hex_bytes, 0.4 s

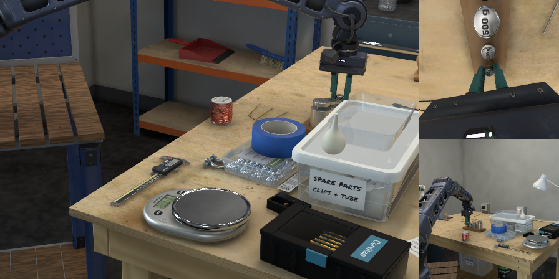R 347 617 1694, 0 100 0, -94 0 33, 21. Camera 664, 1 40 92, 100 -2 0

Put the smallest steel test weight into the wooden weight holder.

7F9805857800800800FE8
